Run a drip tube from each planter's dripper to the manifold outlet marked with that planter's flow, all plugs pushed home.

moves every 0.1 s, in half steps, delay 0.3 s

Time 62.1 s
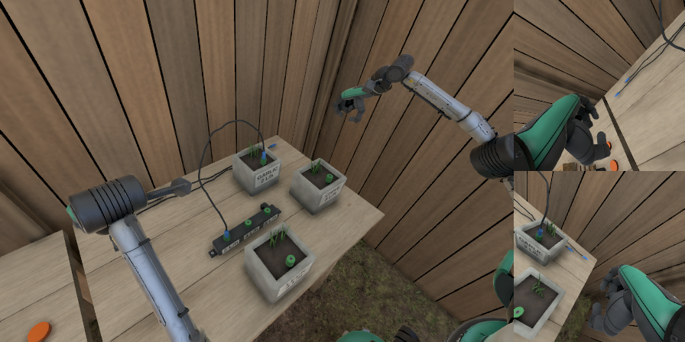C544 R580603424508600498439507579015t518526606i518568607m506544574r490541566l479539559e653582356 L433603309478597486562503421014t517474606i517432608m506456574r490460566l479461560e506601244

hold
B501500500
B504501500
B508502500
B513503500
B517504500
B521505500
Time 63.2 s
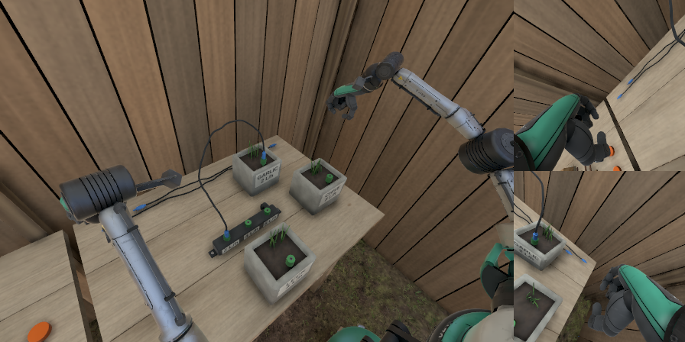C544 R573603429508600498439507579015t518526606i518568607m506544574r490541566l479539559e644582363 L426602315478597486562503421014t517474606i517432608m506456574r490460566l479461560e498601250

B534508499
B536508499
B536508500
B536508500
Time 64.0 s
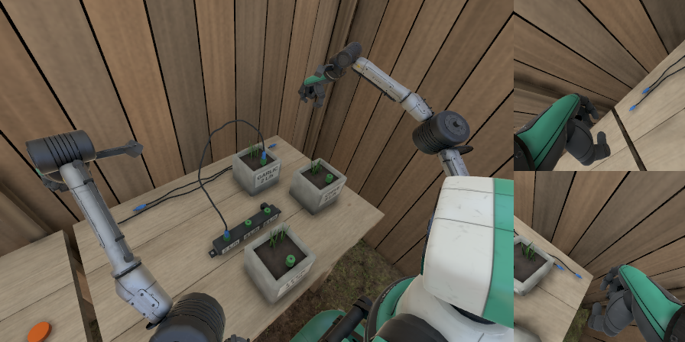C544 R550603448508600498439507579015t518526606i518568607m506544574r490541566l479539559e621582382 L403603334478597486562503421014t517474606i517432608m506456574r490460566l479461560e474601270

B529507500
B526506500
B523505499
B519504499
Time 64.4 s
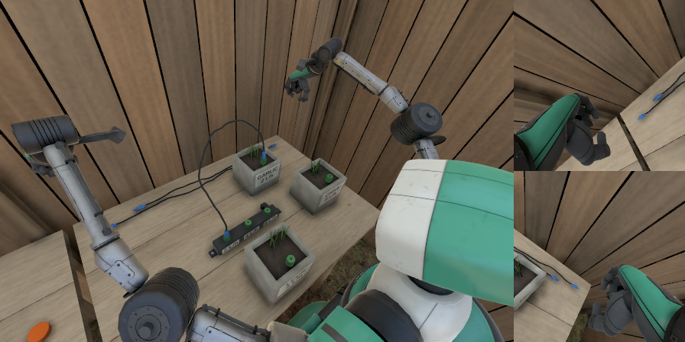C544 R539603458508600498439507579015t518526606i518568607m506544574r490541566l479539559e610582391 L392603343478597486562503421014t517474606i517432608m506456574r490460566l479461560e463601279

B515503500
B511502501
B507502500
hold
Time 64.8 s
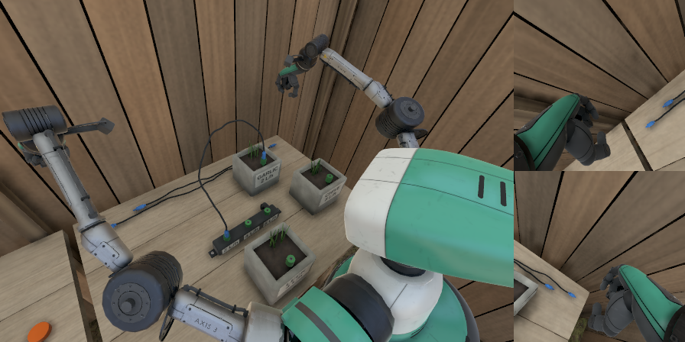C544 R531603465508600498439507579015t518526606i518568607m506544574r490541566l479539559e603582396 L384603350478597486562503421014t517474606i517432608m506456574r490460566l479461560e456601285

hold
hold
hold
hold
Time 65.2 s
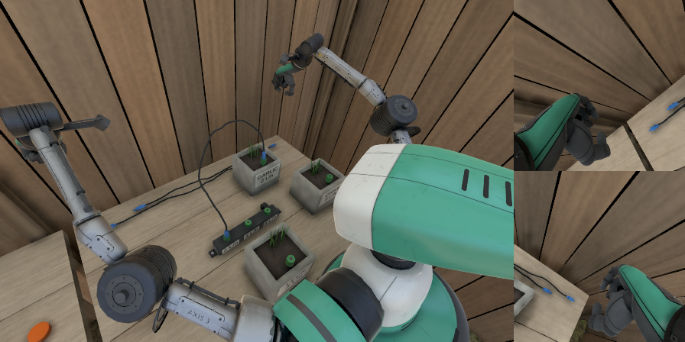C544 R529603466508600498439507579015t518526606i518568607m506544574r490541566l479539559e602582397 L382603351478597486562503421014t517474606i517432608m506456574r490460566l479461560e455601286

hold
hold
hold
R500518500 L500518500
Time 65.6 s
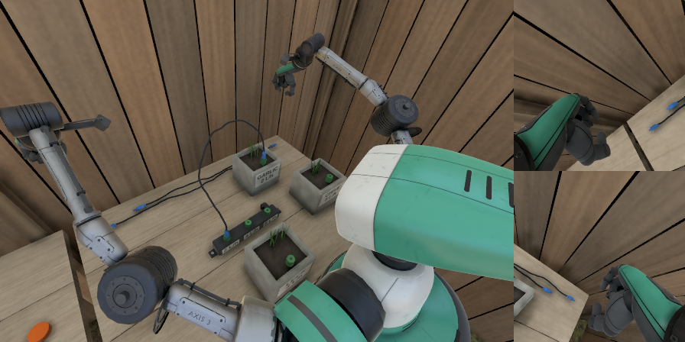C544 R530603465508600498439507579015t518526606i518568607m506544574r490541566l479539559e602582397 L382603351478597486562503421014t517474606i517432608m506456574r490460566l479461560e455601286

R498542504 L498542504
R496568507 L494568506
R492584510 L494584506
R492596510 L494594506
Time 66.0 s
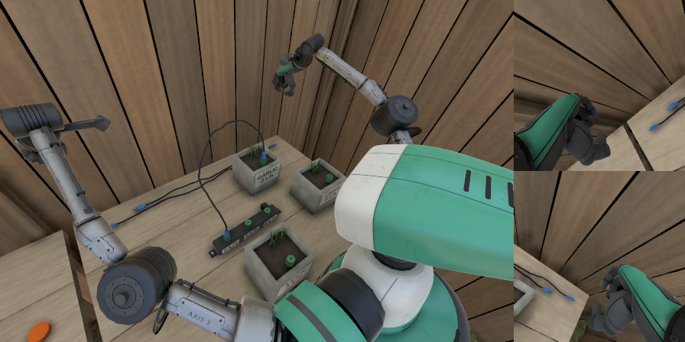C544 R530606465508600498439507579015t518526606i518568607m506544574r490541566l479539559e603584398 L382605351478597486562503421014t517474606i517432608m506456574r490460566l479461560e454604284

R493598508 L494598506
R493600508 L493600508
R492600510 L495602509
R494600511 L493600508e502540480
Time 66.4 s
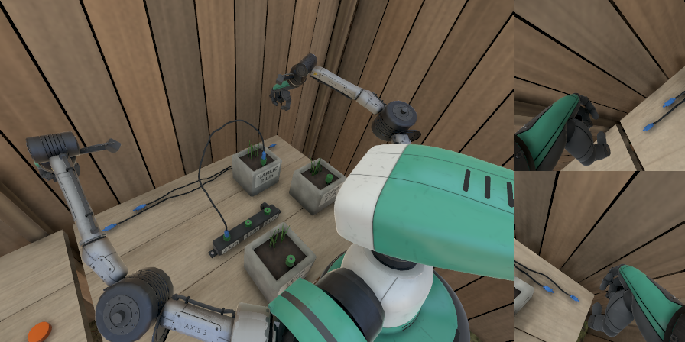C544 R528624467509600498439507579015t518526606i518568607m506544574r490541566l479539559e607592402 L381624353478597486562503421014t517474606i517432608m506456574r490460566l479461560e452616279

R493598508 L494596506e501534485
R494588506500498500500 L495586504502500501500e502532488
R497576505 L498578504
R499570502 L499570502
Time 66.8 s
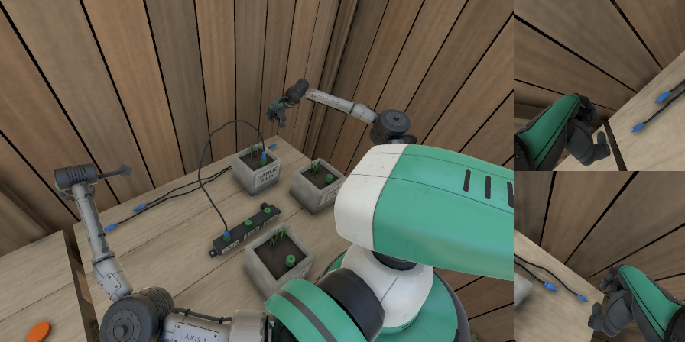C544 R526649470509600498439507579015t518526606i518568607m506544574r490541566l479539559e608600404 L379649355478597486562503421014t517474606i517432608m506456574r490460566l479461560e452625276

R500568500e499518502 L500568500
R500558500 L500558500
R500544500 L500544500
R500524500 L500522500
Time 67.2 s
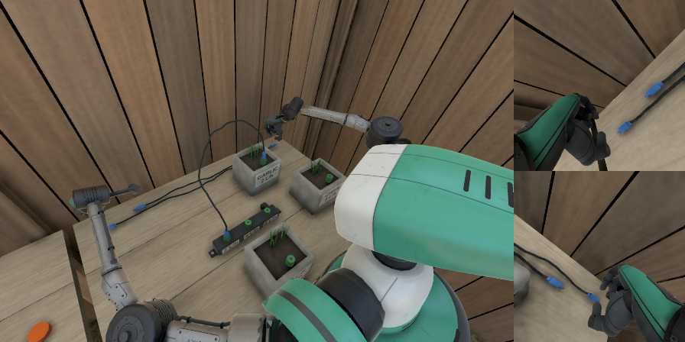C544 R526666470509600498438507578015t518526606i518568607m506544574r490541566l479539559e607606405 L379665356478597487562503421014t517474606i517432608m506456574r490460566l479461560e452631274

L501506498
R501498498
hold
L502502501
